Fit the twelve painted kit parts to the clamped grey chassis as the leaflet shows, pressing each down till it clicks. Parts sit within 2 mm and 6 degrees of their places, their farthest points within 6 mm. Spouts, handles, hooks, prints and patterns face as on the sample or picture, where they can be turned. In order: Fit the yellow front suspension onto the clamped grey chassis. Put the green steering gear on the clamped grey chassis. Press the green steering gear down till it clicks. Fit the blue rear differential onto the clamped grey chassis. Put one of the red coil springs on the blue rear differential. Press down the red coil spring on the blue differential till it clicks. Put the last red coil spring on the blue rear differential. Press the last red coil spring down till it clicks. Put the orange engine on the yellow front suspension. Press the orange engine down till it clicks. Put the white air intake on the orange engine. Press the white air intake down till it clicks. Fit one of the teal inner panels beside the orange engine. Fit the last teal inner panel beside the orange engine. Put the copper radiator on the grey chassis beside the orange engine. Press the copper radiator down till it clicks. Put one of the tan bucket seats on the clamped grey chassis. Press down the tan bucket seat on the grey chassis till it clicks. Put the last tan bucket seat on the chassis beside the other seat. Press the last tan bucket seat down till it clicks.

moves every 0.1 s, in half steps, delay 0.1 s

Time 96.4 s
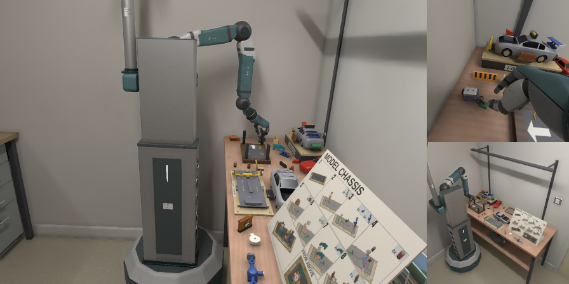C518 R571615644507588547593510466010t515529624i516565625m506544574e532479625

hold
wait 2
R497508519500496500500
R497518534499490502500
R497534534499490502500
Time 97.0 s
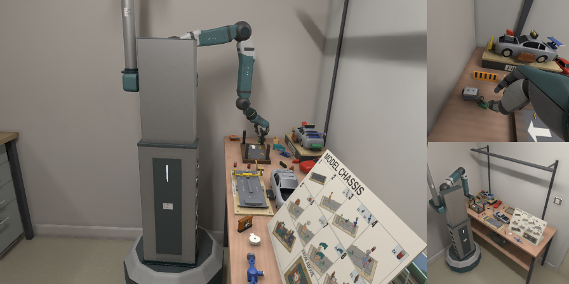C518 R571616647506588547594510468012t515527624i516566625m506544574e532481627

R497546521
R498544509500498500500
R499532502
R500516500
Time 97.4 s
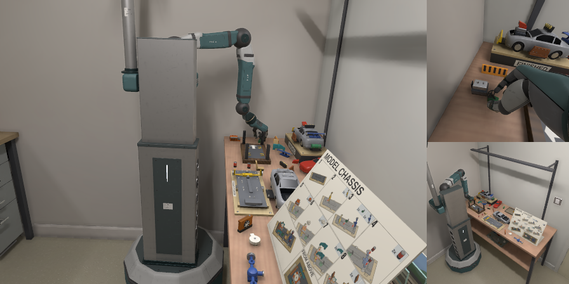C518 R570624650504589546595511471012t515527624i516566625m506544574e533488629

hold
hold
Rt500505500i499497500
hold
R500500500t500505500
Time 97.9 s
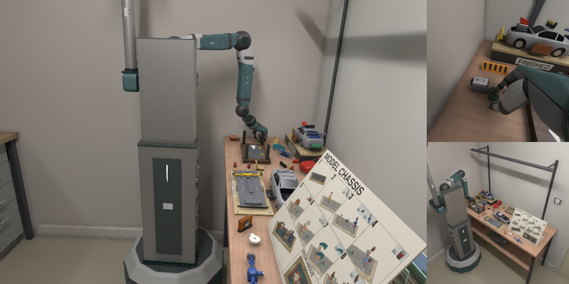C518 R570626650504589546595511471011t515528624i515565625m506544574e533490629

Rt500504500i500497500
Rt500504500i500497500
Rt500504500i500497500
Rt500499500
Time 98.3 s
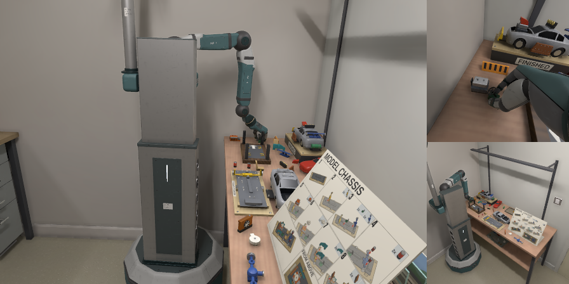C518 R570626650504589546595511471004t515534624i515562625m506544574e533490629

Rt500503499i500497499
Rt500508497i501493497m500500497
Rt501512496i502490497
Rm500500497
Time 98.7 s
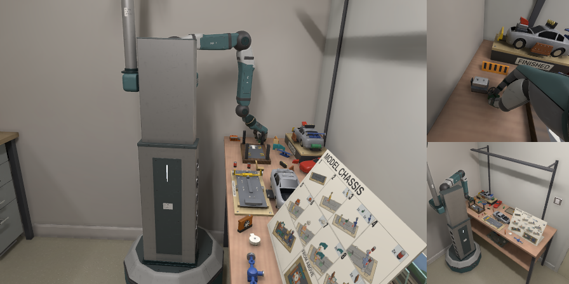C518 R570626650504589546595511471001t515535624i516560625m506544573e533490629

Rm500500497
Rt501509497m500500497
Rm500500497
Rm500500497
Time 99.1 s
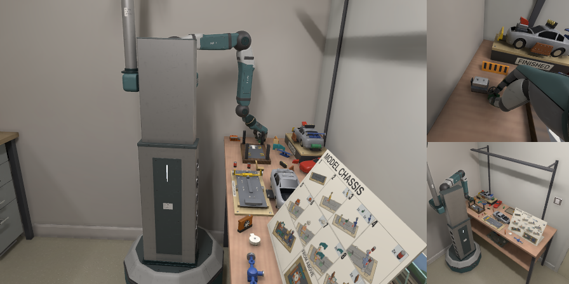C518 R570626650504589546595511471001t515536623i516560625m506544569e533490629

R500498500
R500486500m500500497
R500470500499498502500
R497454500492490503500m500500497
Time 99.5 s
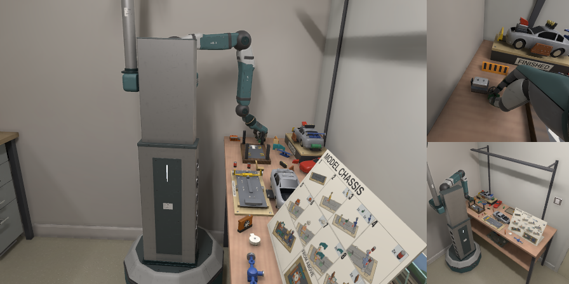C518 R570625650504589546595511471001t515536623i516560625m506544566e533489629

R493446502482480506500
R489440504472466511500
R486438507467456514500m500501499
R485438508466452515500
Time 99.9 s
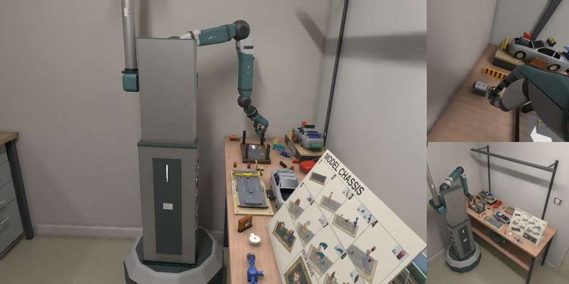C518 R569614650494594535598512484001t515536623i516560625m506544563e530476629

R485440508468450515500
R485440508470450516500
R486444507473452516500
R489454506478460513500
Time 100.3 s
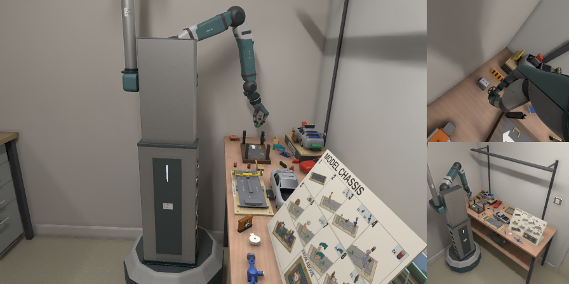C518 R564600650475597503595524520001t515536623i516560625m506545563e522458629

R490468505487470509500
R496484505493484505500
R499496502
Rt502509498
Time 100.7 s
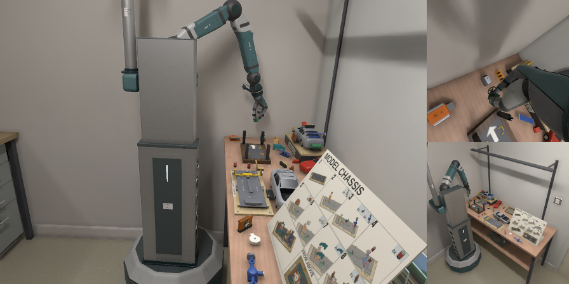C518 R563594650471595489589531534001t515536623i516561625m506545563e519455629

hold
hold
B496500501
B489500501
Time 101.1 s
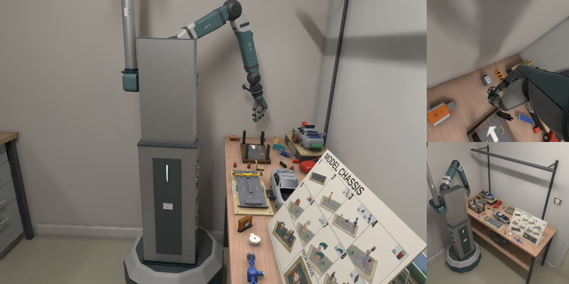C518 R563594650471595489589531534001t516536624i516561625m506545563e519455629

B480500500
R501498496 B473500500
B465500500
B459500500
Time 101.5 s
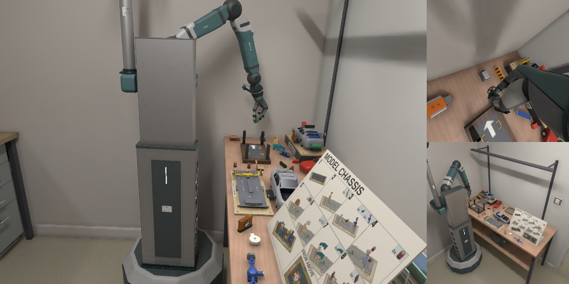C518 R562594643471595489589531534001t516536624i516561625m506545563e519455622

B452500500
B446500500
B441500500
B437500500
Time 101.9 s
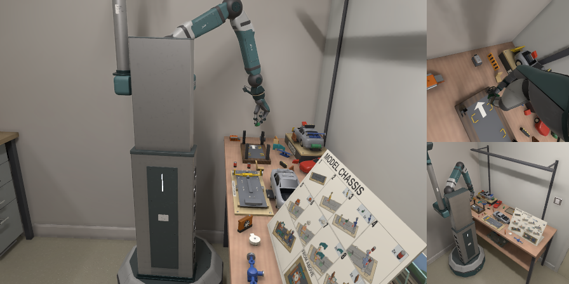C518 R561594620471595489589531534001t516536624i516561625m506545563e517455595

B433500500
B430500500
B429500500
B428500500
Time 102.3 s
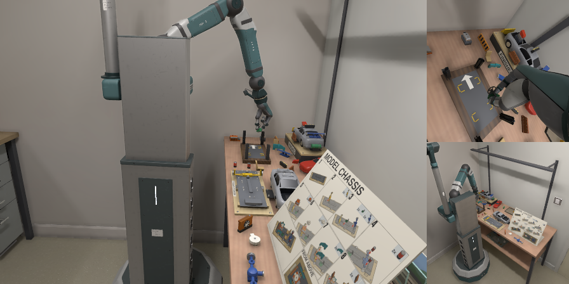C518 R559594591471595489589531534001t516536624i516561625m506545563e516455566

B428500500
B429500500
B430500500
B434500500
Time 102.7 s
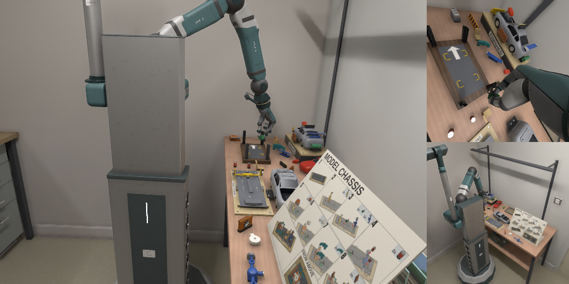C518 R558594564471595489589531534001t516536624i516561625m506545563e514455543

B437500500
B442500500
B447500500
B453500500
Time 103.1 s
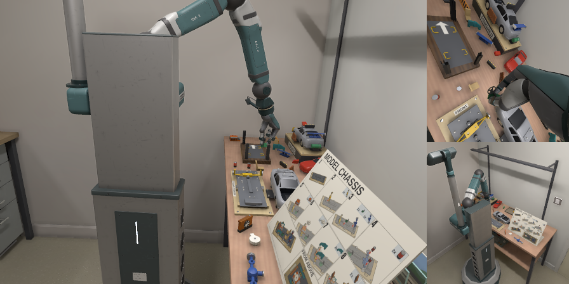C518 R556594533471595489589531534001t516536624i516561625m506545563e512455510

B459500501
B466500501
B474500500
B481500500
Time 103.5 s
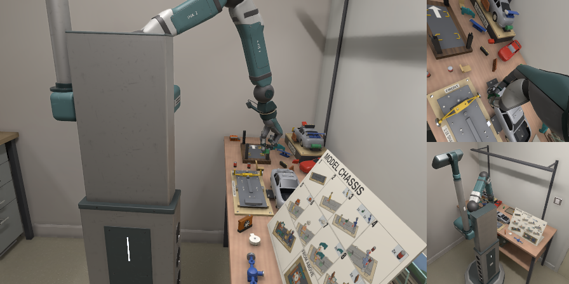C518 R555594518471595489589531534001t516536624i516561625m506545563e511455497

B489500500
hold
hold
hold
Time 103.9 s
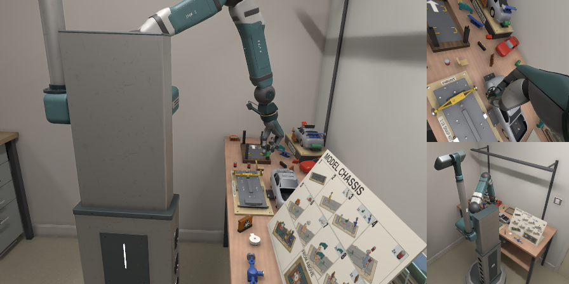C518 R554594513471595489589531534001t516536624i516561625m506545563e511455492

hold
hold
R497502500495488503500
R493506502489476506500
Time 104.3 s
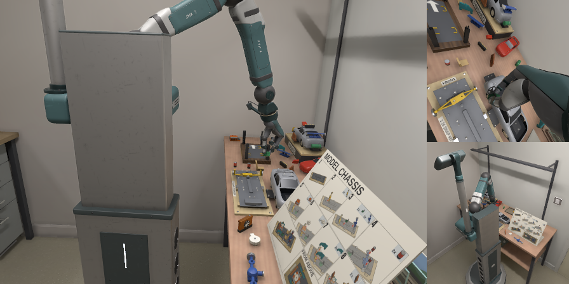C518 R554594513471595488588532535001t516536624i516561625m506545563e511455492

R487510502485462511500
R483512501481450516500
R482514503481444518500
R482516503483442520500
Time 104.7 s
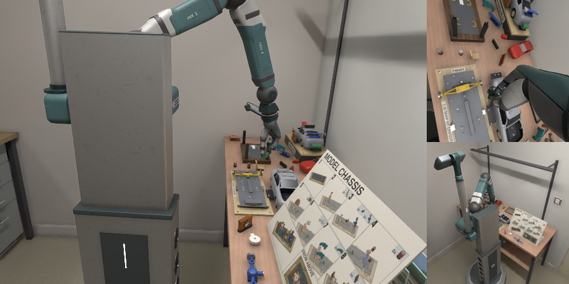C518 R551596512469589468570544556001t516536624i516561625m506545563e512459495

R480516501484442521500
R480514501487442521500
R479514500489440522500
R480516499490440523500
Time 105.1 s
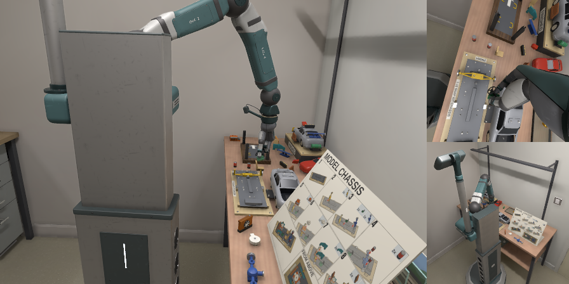C518 R548599512476580446534560573001t516536624i516561625m506545563e514464499

R480516499493440523500
R479514497495442524500
R479514497496442526500
R480514496498442527500
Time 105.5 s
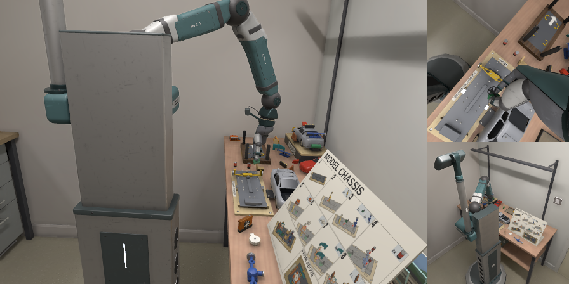C518 R544602511487574434494565575001t516536624i516561625m506545563e515469502

R478514494501442530500
R478514494502444531500
R478514494504444532500
R478514494507446532500
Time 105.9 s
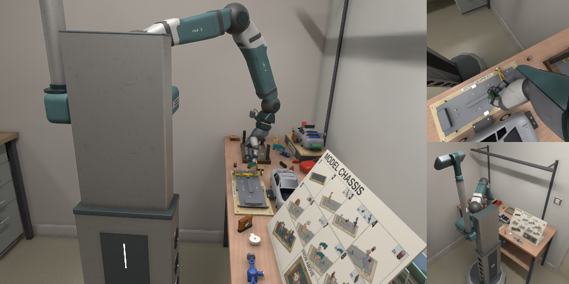C518 R540605510501573432450559563001t516536624i516561625m506545563e516476505

R480512493508446533500
R481512494511448536500
R480512493513450537500
R481512494514452539500
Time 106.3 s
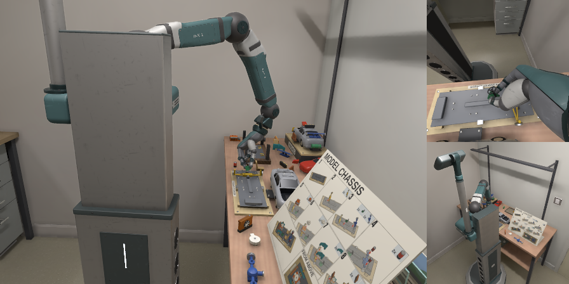C518 R535608509508579440413536535001t516536624i516561625m506545563e517484508

R482514493516454540500
R484518494517460538500
R488532495512474526500
R493544499505488512500
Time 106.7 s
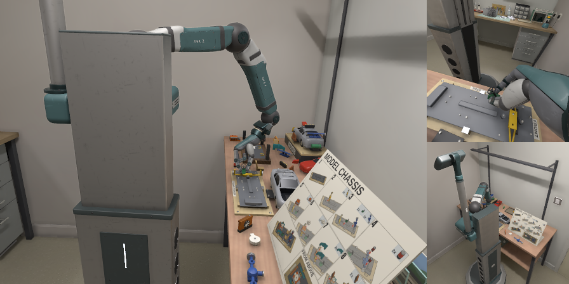C518 R532612507502587451401507507001t516536624i516561625m506545563e518493509

R497534500502496504500
hold
hold
hold
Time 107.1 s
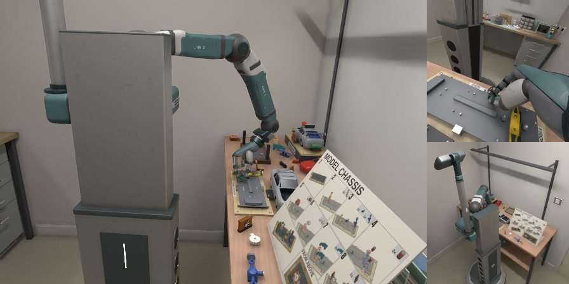C518 R531618507501588452400503504001t516536624i516561625m506545563e518498509

Rt501508497i501489496
hold
hold
R501504498501500498500
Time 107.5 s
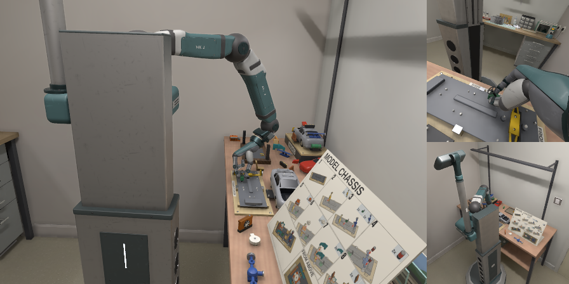C518 R531618507501588452400503504002t516536624i516560625m506545563e518498509

R504508495503500500500
hold
hold
R500502500
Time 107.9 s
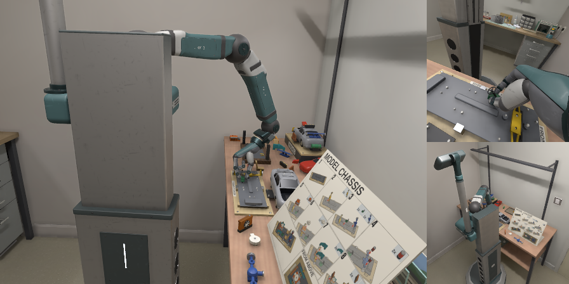C518 R532619507501588453400503504002t516535624i516560625m506545563e518499509

R500506500
R500508500
R500508500
hold
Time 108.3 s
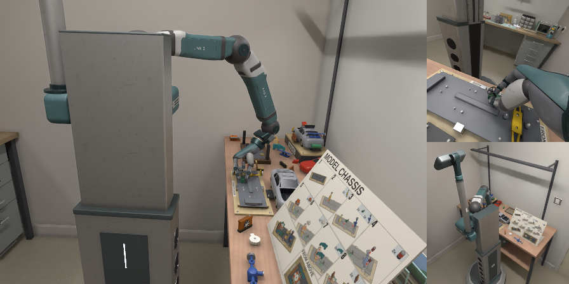C518 R532620507501588453400503504002t516535624i516559624m506545563e518500509

Rt500510497i501492498
hold
hold
hold
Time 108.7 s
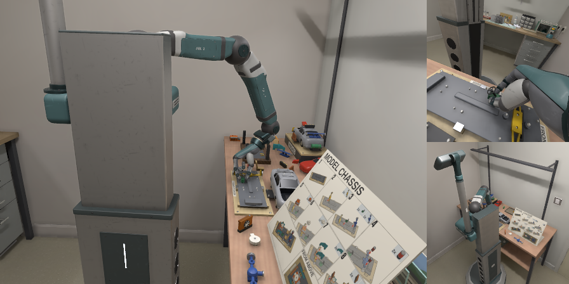C518 R532620507501588453400503504002t516535624i516559625m506545563e518500509

R499498502
R500492500
R500494500
Rt501510497i502489496
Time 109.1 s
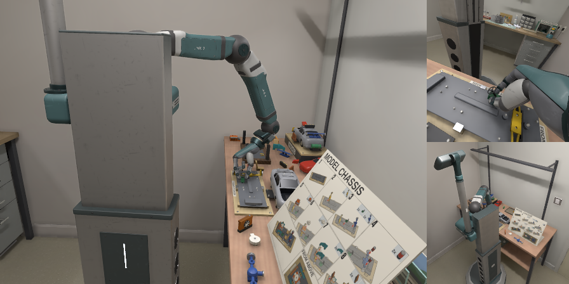C518 R532619507501588453400503504002t516536624i516560625m506545563e518499509

hold
hold
hold
hold
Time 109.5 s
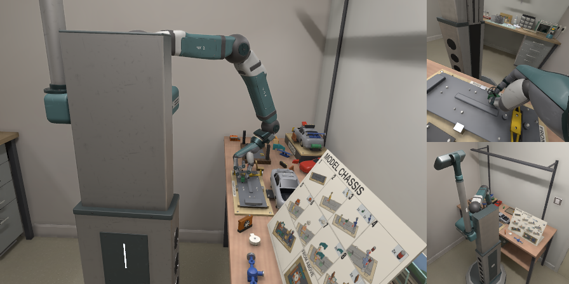C518 R532619507501588453400504504001t516536624i516560625m506545563e518499509

hold
R497500500504498495500
R494500500508496494500
R496498502507496495500
hold
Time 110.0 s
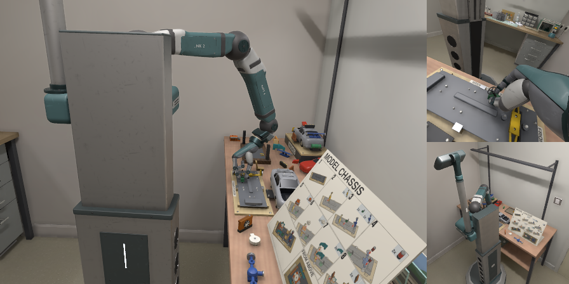C518 R531619507505590456400507502001t516536624i516560625m506545563e518495509

R500502500
R500506500
R500508500
R500508500
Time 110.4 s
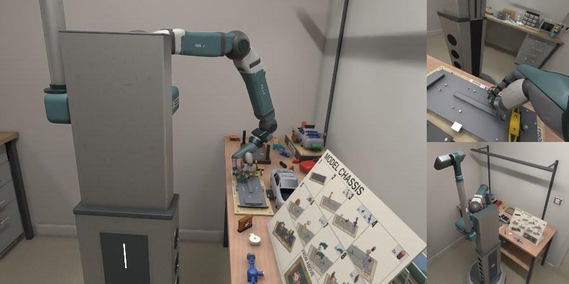C518 R531619507505590457400507502001t516536624i516559625m506545563e518496509

hold
hold
hold
hold
hold
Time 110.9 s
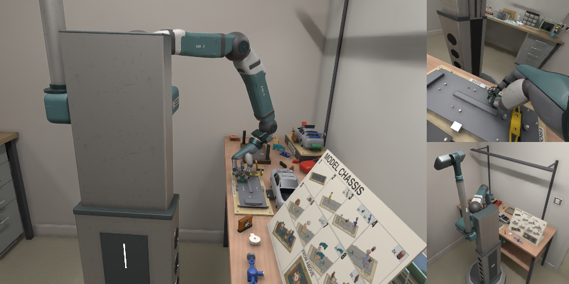C518 R531620507505590457400507502002t516535624i516559625m506545563e518497509

Rt500505499i501495499
Rt500499500i500499500
Rt500498500i500502500
Rt500496500i500504500
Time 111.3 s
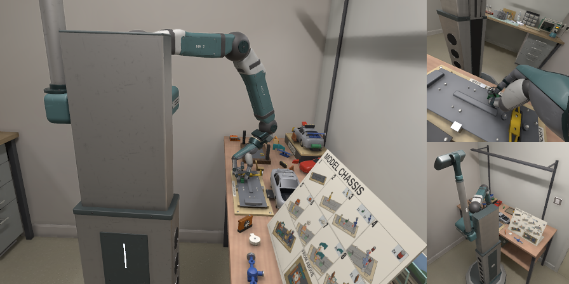C518 R531620507505590457400507502003t516534624i516560625m506545563e518497509

Rt500497500
Rt500496500m500500501
Rt500497500m500499505
Ri499501500m500500506
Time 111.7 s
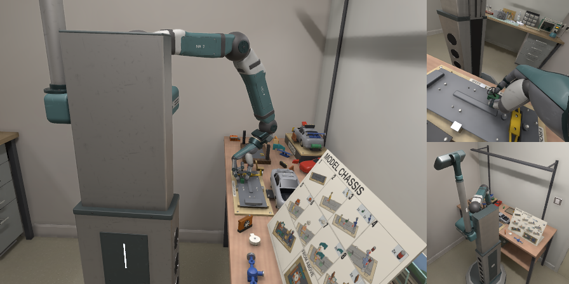C518 R531620507505590457400507502009t516530624i516564625m506545563e518497509

Rt499498500i499501500m500497506
Ri499501500m500498505
Rm500499504
hold
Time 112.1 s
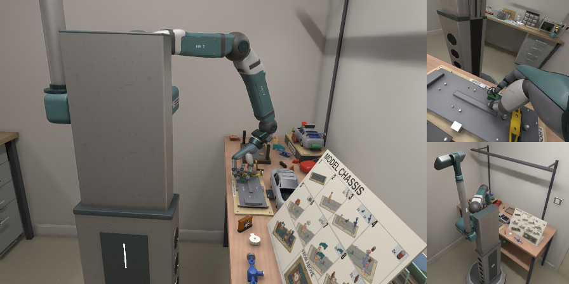C518 R531620507505590457400507502011t515528624i515566625m507542571e518497509

Rm500501502
hold
Rm500501502
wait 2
R500488497498500506500
R501478496496500510500
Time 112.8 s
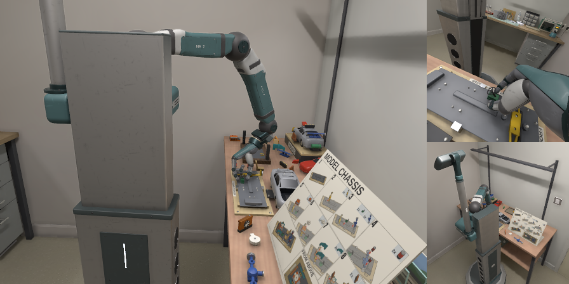C518 R531620507505590456400506502012t515528624i515566625m507543574e518497509

R503484497498500509500
hold
hold
R499500502500500500500
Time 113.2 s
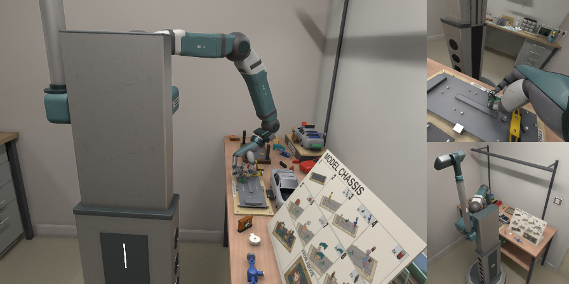C518 R531617507501589455400501502012t515528624i515566625m507543574e518497509

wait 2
Rt500505500i500495500
hold
Ri500495500
Rt500504500i501495500
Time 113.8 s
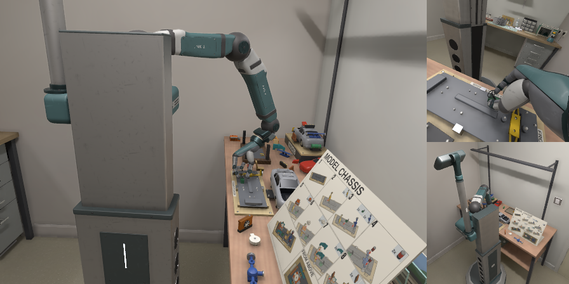C518 R531617507501589455400502502006t515532624i515562625m507544574e518497509

Rt500504500i501495500
Rt500504500i501495500
Rt500504500i500495500
Rt500504500i500495500
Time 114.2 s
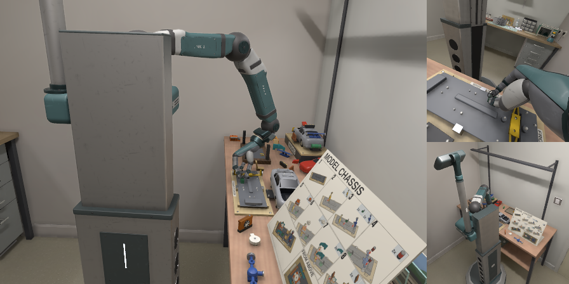C518 R531617507501589455400502502000t515536624i516556626m507544574e518497509

Rt500504500i501495500
Ri500499499
Rt501513495i503485494m500500499
Rt503526488i505473486m500500497
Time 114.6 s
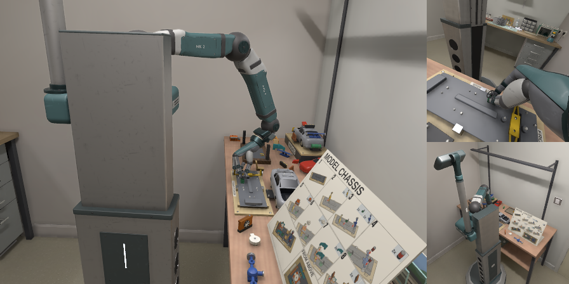C518 R531617507501589455400502502000t515538625i517553626m507544574e518497509

Rt505536479i507465477
R501502498t505531483i506471481m500500497
Rt506524488i505474485m500500497
Rm500500497
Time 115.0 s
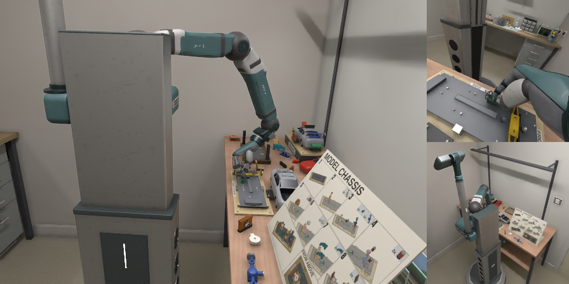C518 R531617507501589455400502502000t510546621i518546623m507544571e518496509

Rt508517493i504481490m500500497
Rt508512496i503486493m500500497
Rt508507498i502491496
R500508500t508502500i501496498m499500500
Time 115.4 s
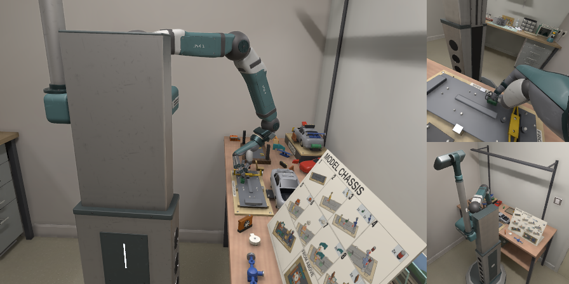C518 R531616507501589455400502502000t508548621i518545623m507544567e518496509

R500514500t506500501i499497499m500500502
R498520496t505501500i497497498
R500524497i499495498
R503524497t507501500i500498499m500500501
